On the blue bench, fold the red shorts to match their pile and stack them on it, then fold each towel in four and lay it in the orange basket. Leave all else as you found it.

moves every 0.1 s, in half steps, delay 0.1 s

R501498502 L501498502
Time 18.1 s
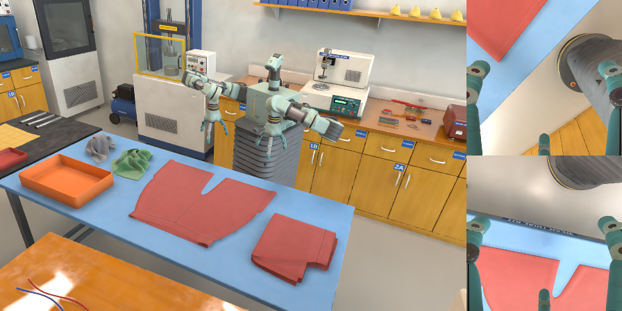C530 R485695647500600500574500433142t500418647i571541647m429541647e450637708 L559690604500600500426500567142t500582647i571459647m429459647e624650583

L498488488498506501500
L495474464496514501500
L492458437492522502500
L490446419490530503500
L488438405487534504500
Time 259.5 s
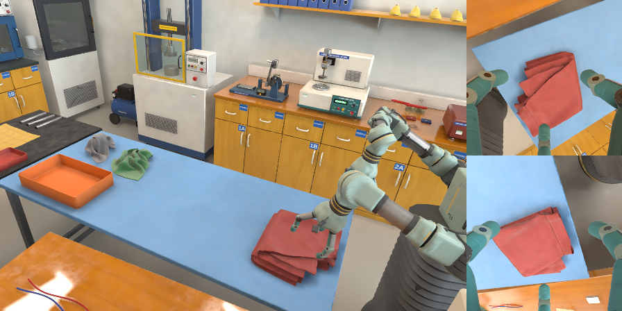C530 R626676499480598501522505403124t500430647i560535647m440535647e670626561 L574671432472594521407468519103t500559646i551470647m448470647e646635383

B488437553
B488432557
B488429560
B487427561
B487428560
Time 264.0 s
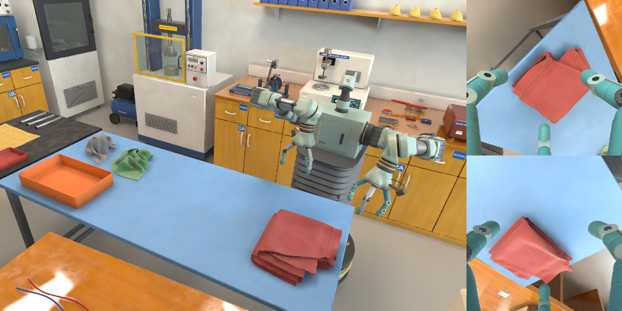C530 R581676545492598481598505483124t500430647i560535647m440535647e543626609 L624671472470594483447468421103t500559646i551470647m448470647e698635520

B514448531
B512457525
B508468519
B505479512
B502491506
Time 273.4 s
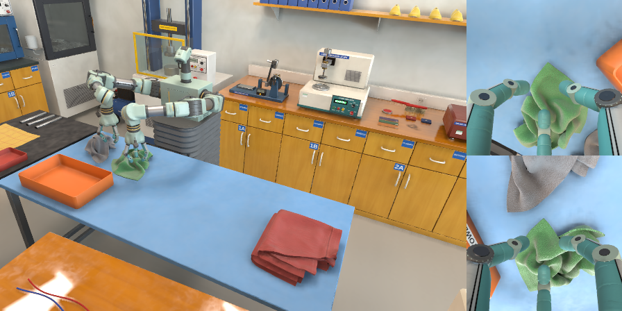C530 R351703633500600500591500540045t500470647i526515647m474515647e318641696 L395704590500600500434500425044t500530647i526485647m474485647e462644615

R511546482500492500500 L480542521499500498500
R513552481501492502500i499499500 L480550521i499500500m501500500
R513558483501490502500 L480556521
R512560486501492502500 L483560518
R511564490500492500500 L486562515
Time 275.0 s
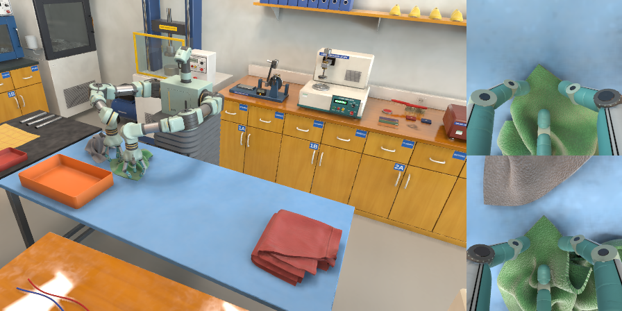C530 R355729628500600501588500548043t500471647i525514647m475514647e321657688 L390730595501600500434500425042t500529647i525485647m475485647e457660614

R501500502 L503500501
R501502502m501501500 L503502501
L503504501
L503506501
L503506501
R503500501 L501506504
R503502501m500501500 L501506504t500499500
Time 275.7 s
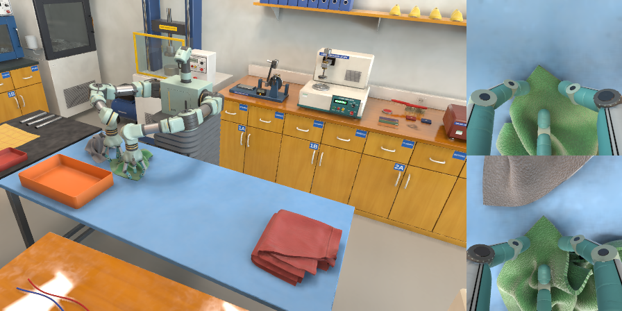C530 R355729628500600501588500548042t500471647i525514647m475514647e321658688 L390731595501600500434500425042t500529647i525485646m475485647e457661614

Li500501500
L503504501m500501500
L503502501500500500500
R501502502
hold
hold
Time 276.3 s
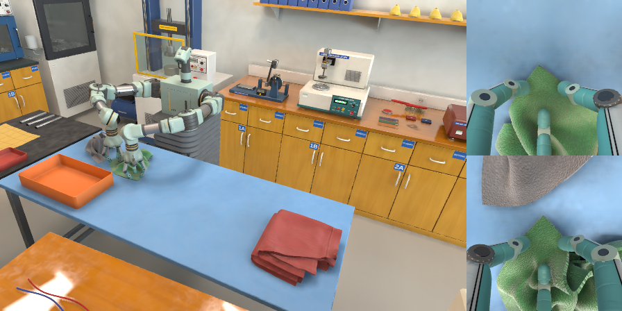C530 R355730628500600500588500548042t500471647i525514647m475514646e321658688 L390731595500600500434500425041t500528647i525486646m475485646e457661614

hold
Rm499502501
hold
Li499500501
hold
Rm499502501 Lt500501500
Lm499501501
hold
Rm498501500
R503500501
R503502501 Li500500499
R503504501
hold
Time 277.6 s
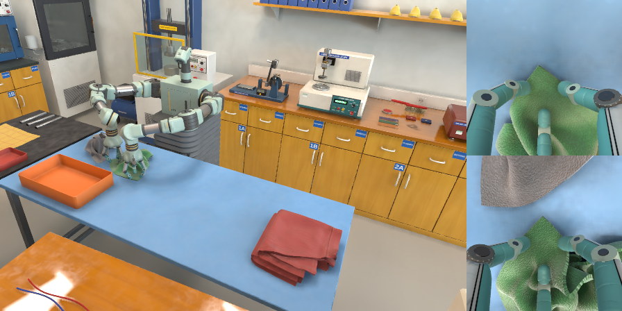C530 R355730628500600501588500548043t500471647i525514647m474515646e321658688 L390731595501600500434500425041t500529646i524486647m475486647e457661614

Li501500500
R503500501m500501501
R503502501
Lm499500500
R501504502
Li501500501
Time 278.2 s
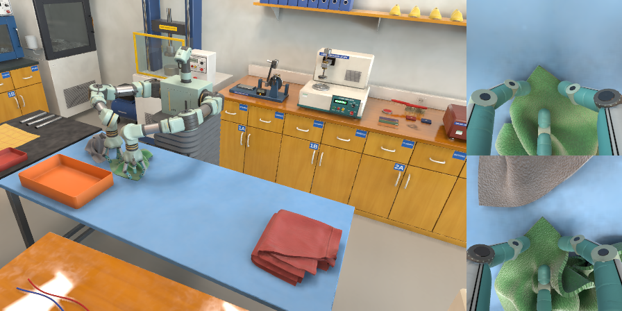C530 R355731628500600501588500548043t500471647i525514647m474515647e321659688 L390731595500600500434500425041t500529646i524486646m475486647e457661614

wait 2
Rt500501500i499500500m501500500 Lt500500501i500500501m501500500
R503502501t500505500i496498500m505497500 L501504502t500496500i496502500m504502500
Lt500495500
R502504499t500505500i496497500m505497500 Lt500494500i495503500m504503500
R500502500t500505500i496497500m505497500 L503504503t500495500i496503500m504503500
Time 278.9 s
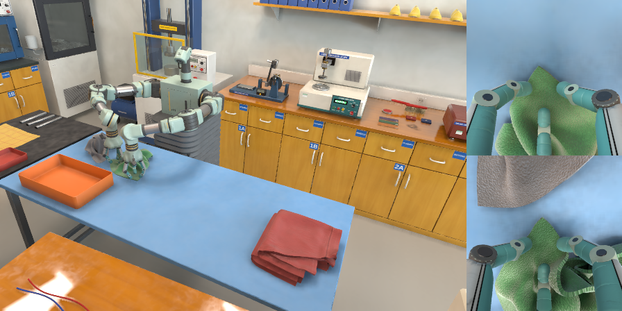C530 R355732628500600501588500548036t500474647i523513647m477513647e321659688 L390731595500600500434500425036t500526647i522487647m478487647e457661614

Rt500505500i496497500m505497500 Lt500495500i496502500m504503500
Rt500505500i496498500m505498500 Lt500495500i495502500m504502500
R501502502t500505500i495498500m505498500 Lt500495500i496502500m504502500
Rt500505500i496498500m505498500 Lt500495500i496502500m504502500
Rt500505500i496497500m505497500 Lt500495500i496503500m504502500
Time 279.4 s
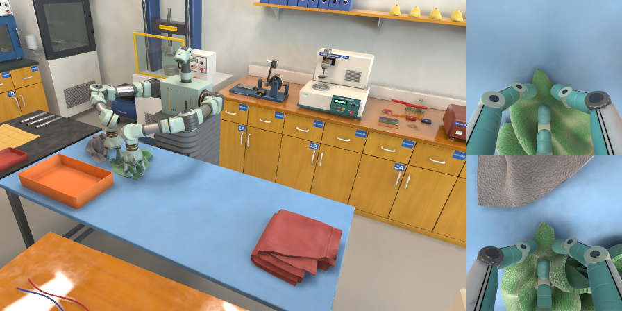C530 R355732628500600500588500548023t500481647i517510647m484509647e321659688 L390731595500600500434500425022t500518646i516490647m483490646e457661614

Rt500505500i496497500m505497500 Lt500495500i496503500m504502500
Rt500506500i496497500m505497500 Lt500496500i495502500m504502500
Rt500506500i495497500m505497500 Lt500495500i495502500m505502500
Rt500507499i495497499m506497499 Lt500495500i494502500m505503500
Rt500502499i495497500m506496499 Lt500495500i494502499m505503499
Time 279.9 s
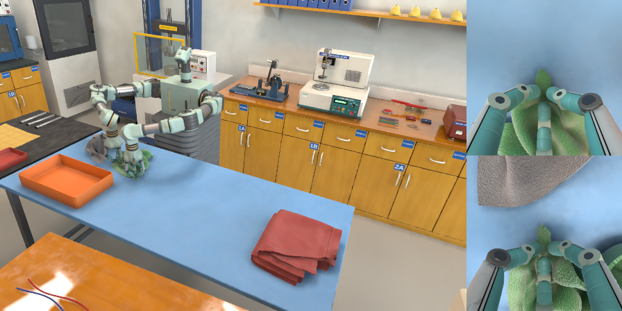C530 R355732628500600500588500548011t500487648i512507647m489507648e321659688 L390731595500600500434500425011t500511647i513494647m486492647e457661614

R501504502500500500500i494496499m507496499 Lt500495500i493502499m501501499
Rt500509496i492495495m509494495 Li493502499
Rt500522488i477486483m524486482 Lt500499499i494502500
Rt500533478i465480467m535480466 Li494502499
Rt500535474i462478462m538477460 Lt500492496i491504495m508505496
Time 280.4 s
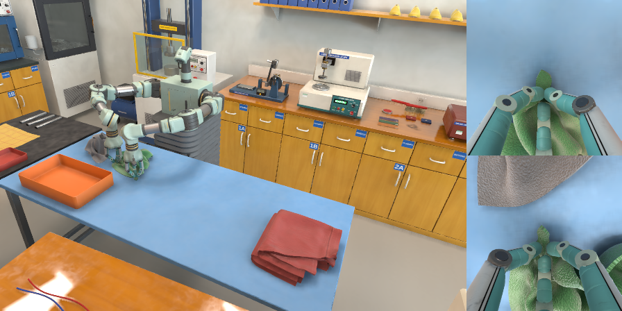C530 R355732628500600500588500548006t500489648i510506647m492506648e321659688 L390731595500600500434500425006t500508648i508497648m486491647e457661614

Rt500534475 Lt500480488i477512482m524514484
Rm537477461 Lt500470479i466518466m535521470
Lt500468475i464520461m538523464
hold
Lt500469476
R501498502 L503502501
R501486502500498500500 L503490503
R503468501500496500500 L504476505
R503452501500494500500 L504462507
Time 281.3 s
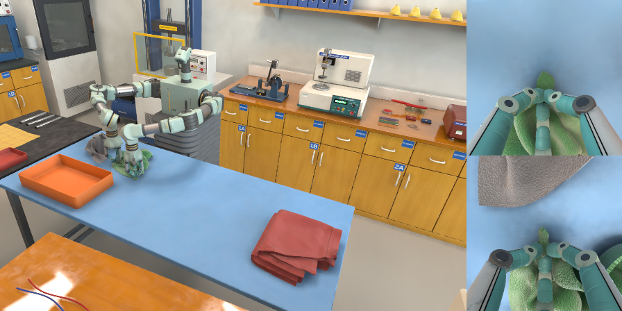C530 R355731628500600500587500549005t500490647i509506647m492506647e321659688 L390731595500600500434500425001t500505646i505498646m489491646e457661614

R505438503500492500500 L507448508
R505432503500488500500 L508440512
R503430503500482500500 L510434511501500502500
R503430501500478500500 L510434511
R503432503500476500500 L511432509
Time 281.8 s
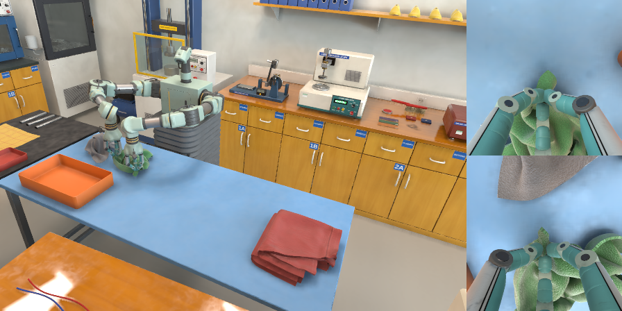C530 R355720628500600500584500555005t500490647i509506647m492506647e321652689 L391721597500600500434500425001t500505646i505498646m489491646e459655614

R503432503500476500500 L512434511
R501434504500474500500 L514434510
R501440504500476500500 L514436512
R499444504500476500500 L516438510
R502452506500478500500 L513444508
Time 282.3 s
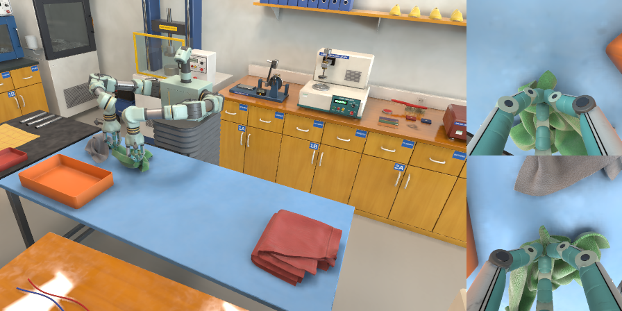C530 R355708628500600500573500568005t500490647i509506646m492506647e322644690 L393709598500600500434500425001t500505646i505498646m489491646e462647615

R502458506500480500500 L513452508
R501470504 L509466508
hold
L503490503
hold
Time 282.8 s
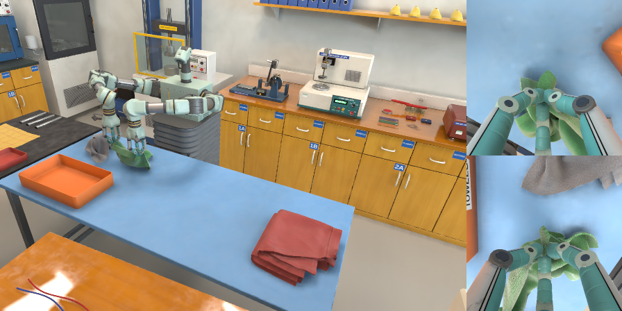C530 R355702629500600500566500575005t500490647i508507646m492505647e323640691 L394702600500600500434500425001t500505646i505498646m489491646e464642616

hold
hold
hold
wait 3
R507480508498498501500 L505484503498506501500
R513464513496496501500 L507470502498512501500
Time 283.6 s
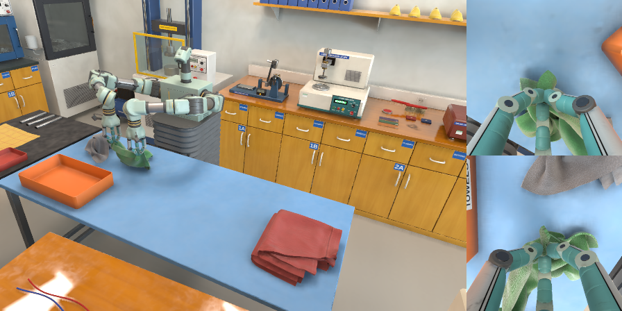C530 R355702629500600500566500575005t500490647i508507646m492505647e323639691 L394702599500600500434500425001t500505646i505498646m489491646e464642616

R519444519494494502500 L509452501496518501500
R524436522495494504500 L511444503496522501500
R525430524495492504500 L513438500494524502500
R526428523497492503500 L513434500494526502500
R529422524495492504500 L512430498494528500500
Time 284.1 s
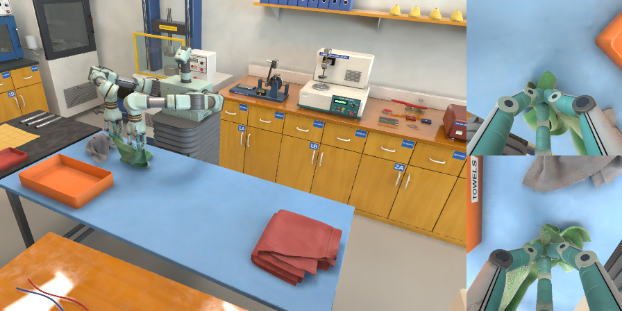C530 R358693631499600497564503577004t500490647i508507646m492505647e323634694 L396694599499600498426498432001t500505646i505497646m489491646e465637617

R531420525495492504500 L513426500494528500500
R534416527495492504500 L512422498494530500500
R534414527495492504500 L513420500494530502500
R537414528492498502500 L514416498494530502500
R538412527492504502500 L514414498492530502500
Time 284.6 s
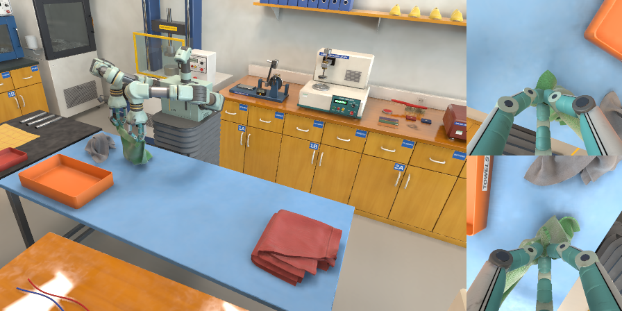C530 R364678636497600494560507580004t500490647i508507646m492505647e326624698 L398681599498600494415495448001t500505645i505497646m488491646e467628620

R538414527490512501500 L514412498490528501500
R538412527490516501500 L512412498486528502500
R540412527488520502500 L511412496484526501500
R540414527488522502500 L511412496484526501500
R542416524488522502500 L513412494484524501500
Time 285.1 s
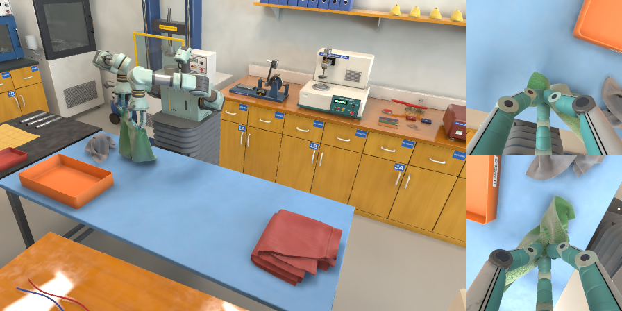C530 R371661640495599488564513575004t500490647i508506646m492505647e331615702 L400664598495599488407491465000t500505645i504497646m488492646e469618625

R542420524490522501500 L513412494484524503500
R541422522490522501500 L513414494484522503500
R541424522490522501500 L511416494484522503500
R538428521490520501500 L510420492486520502500m537522465
R537432522492518501500 L510422492486520502500
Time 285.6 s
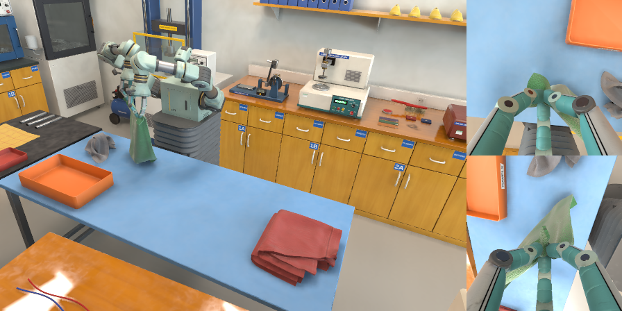C530 R378646644491598481575519564004t500490647i509506646m492505647e337605705 L402648596491597479403487482000t500505645i504497646m488492646e471610631

R534438520492516501500 L508428491488518502500
R531444517492516501500 L508436491488516502500i465521462
R521460514 L508454491
L506474494494506500500
R504490507
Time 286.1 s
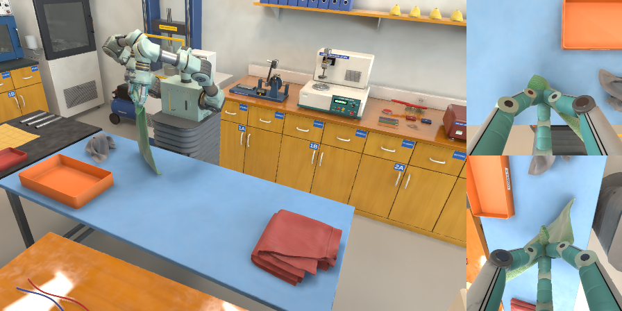C530 R385635647489597477581523554004t500490647i509506646m492505647e344599708 L402635595487595473401485495000t500505646i504497646m488493646e471604636

hold
hold
L503498497
hold
hold
